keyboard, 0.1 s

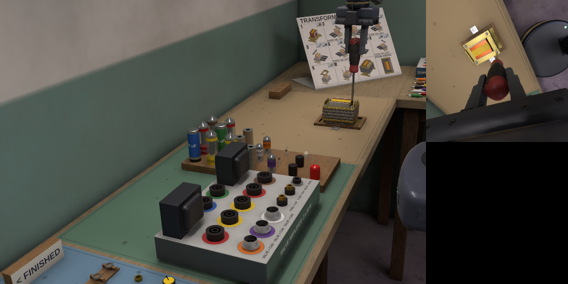R 397 288 1387, -2 100 -1, 77 1 -64, 32. Base. Camera 1329, -2 37 93, 100 7 0

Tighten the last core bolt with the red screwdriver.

> a1 q12 x9
